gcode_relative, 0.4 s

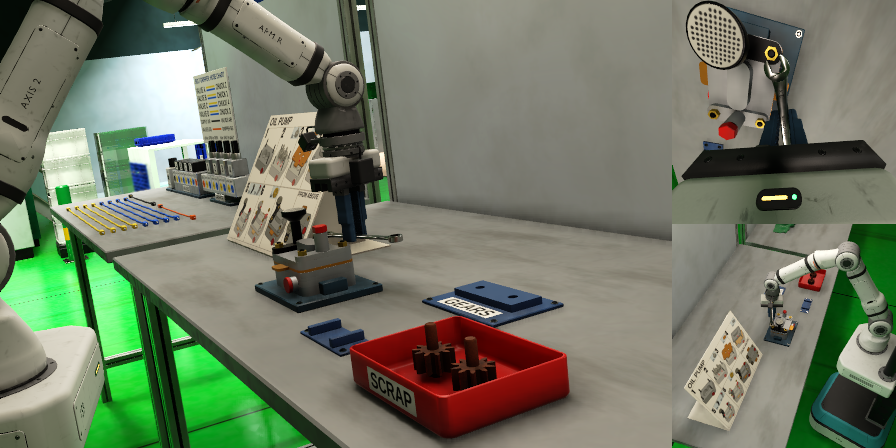R 573 181 84, 0 0 -100, 84 54 0, 13. Camera 355 -971 301, 16 97 -17, 97 -18 -13

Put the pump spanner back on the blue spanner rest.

G91 G1 X-4.0 Y-13.3 Z42.3 A0.1 B0.1 C8.5 S0.0
